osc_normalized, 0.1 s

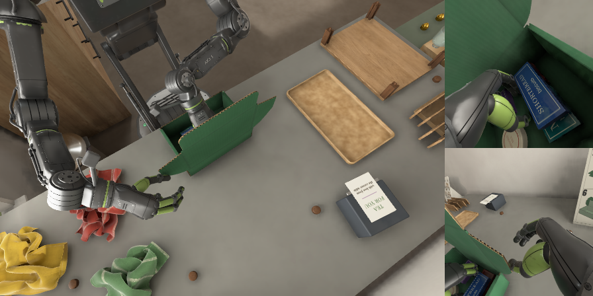R 591 -178 155, -14 75 -64, 99 17 -1, 34, tips 15 23 124, 24 71 125, 6 72 125, -10 40 66, -21 39 59. L 476 -8 18, 2 14 -99, -100 8 -1, 44, tips 14 -17 124, 23 -75 125, 6 -78 125, -10 -40 66, -22 -39 60. Base. Camera 807 -129 741, -36 17 -92, 56 83 -6

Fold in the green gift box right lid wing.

[-0.071, 0.011, 0.010, 0.000, 0.000, 0.000, 0.01, 0.000, -0.026, 0.000, 0.000, 0.019, 0.000, 0.000, 0.019, 0.000, 0.000, 0.000, 0.000, 0.000, 0.000, 0.000, 0.000, 0.000, 0.000, 0.000, 0.000, 0.000, -0.05, 0.000, 0.000, 0.000, 0.000, 0.000, 0.000, 0.000, 0.000, 0.000, 0.000, 0.000, 0.000, 0.000, 0.000, 0.000, 0.000, 0.000, 0.000]
